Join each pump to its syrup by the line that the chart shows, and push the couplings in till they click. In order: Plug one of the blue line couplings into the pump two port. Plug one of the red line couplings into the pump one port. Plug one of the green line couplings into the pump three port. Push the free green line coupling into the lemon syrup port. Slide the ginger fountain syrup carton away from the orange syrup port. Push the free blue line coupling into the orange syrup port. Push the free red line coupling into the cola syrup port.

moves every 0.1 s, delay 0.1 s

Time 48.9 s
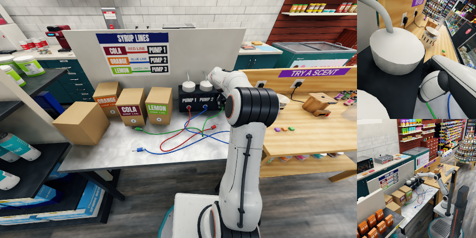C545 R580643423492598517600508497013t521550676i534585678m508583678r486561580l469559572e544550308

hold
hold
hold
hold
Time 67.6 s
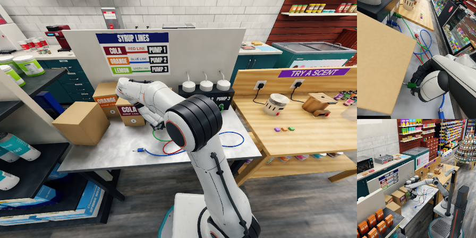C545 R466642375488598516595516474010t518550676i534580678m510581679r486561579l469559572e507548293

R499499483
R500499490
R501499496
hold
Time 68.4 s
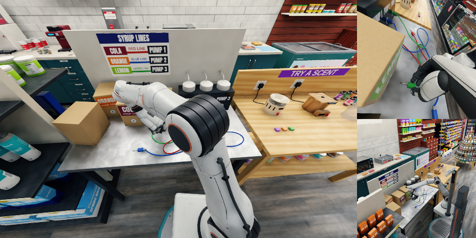C545 R465641370488598515595516473010t518550676i534580677m510581679r486561579l469559572e508546291

R503499517
R502499511
R502498507t505521493i498491497m498487494
R501498505t505520494i498492497m498488494
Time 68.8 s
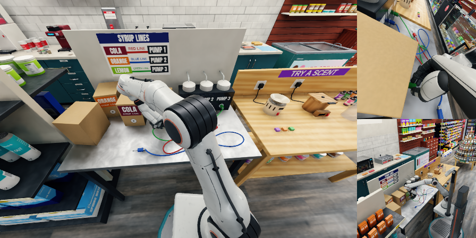C545 R466641377488599512594515469010t518550676i534580677m510581679r486561579l469559572e505551297

R501499504
R501498504
R501497505t506521493i498491497m499487494
R501498507t506524493i498490497m499486494
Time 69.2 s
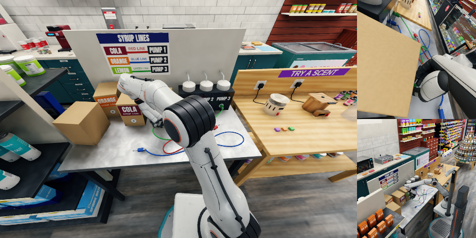C545 R466640379488599512594515469010t517549676i534580678m509581679r486561579l469559572e505552299

R502499508t506526491i497489496m500485493
R503500510i497488496
R503501511t506521493i498490497m500486494r499500500
Rr499500501l501499501
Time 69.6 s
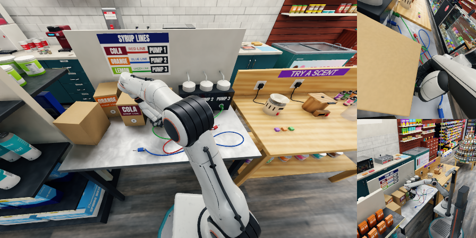C545 R466640380488599511594515468010t517551676i533581678m509582679r486561579l469559572e505553300

Rt507522493i498489496
hold
Rt507524492i498488496m499484493
hold
Rt507526491i498488495m500483492
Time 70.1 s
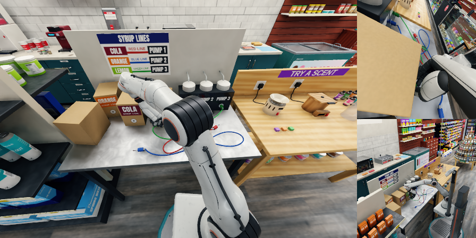C545 R466640381488599511594515468009t517551676i534580678m508582679r485561580l469559573e504553301

hold
Rt507520494i498490497m500485494
hold
hold
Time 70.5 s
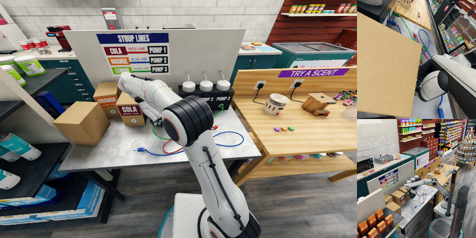C545 R466640381488599511594515468009t516552676i534580678m508583680r485561580l469559573e504553301

Rt507521493i498489496m500484493r500500501l500500501
hold
R503502508t506515496i498492497m501487494l501500501
R502502502t506510497i499495498m501489495r500499502l501499501
R501502496t505506499i499497499m501491496r500499503l501499503
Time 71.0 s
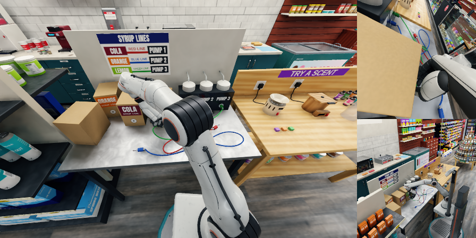C545 R466640381488599511594515468009t516552676i534580678m508583680r485560581l469559574e505553300

R500501492t505507498i499496499m500490496r500499504l501499504
R500500487
R499499483m500496499r500499502l501499502
R499499480t501502500m500499500
